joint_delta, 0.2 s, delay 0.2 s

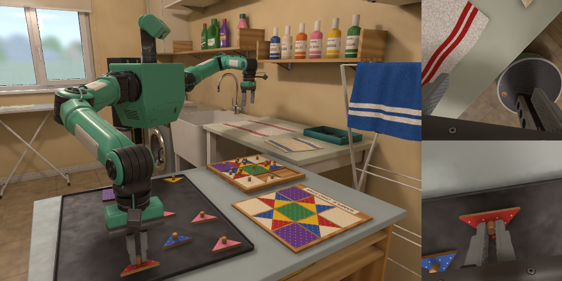R joints 85 61 -100 44 -82 79 16, 625 -721 42, -1 -1 -100, -56 -83 1, 11. L joints -10 105 17 127 106 -87 40, 406 410 222, 0 0 -100, 0 -100 0, 110. Torso joints 643. Base. Camera 1021 -1093 439, -48 84 -26, 87 50 -1

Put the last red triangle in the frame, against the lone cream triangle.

R549521498612472536522489 L499500500500500500500500 B500500500
